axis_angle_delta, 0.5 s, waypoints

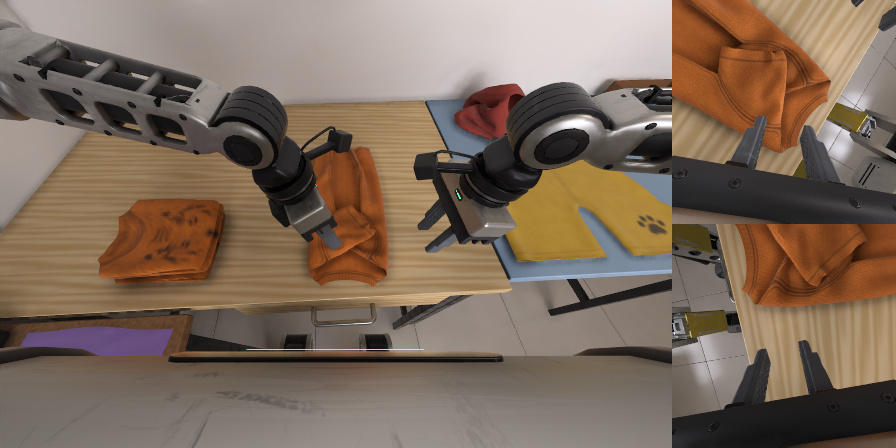R 296 -161 898, -2 20 -98, 100 10 0, 34. L 303 13 897, -2 -34 -94, -91 -37 16, 40. Base. Head 0 58. Camera 109 0 1234, 53 0 -85, 0 -100 0

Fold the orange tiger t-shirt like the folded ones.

right position: -1.6 5.0 -2.0; rotation: 0.75 0.11 0.65 4.4; gripper: 3.1
left position: -2.1 0.8 -1.8; rotation: 0.03 -0.27 -0.96 17.5; gripper: 3.6
base: 0.0 0.0 0.0
head: 0.0 0.1
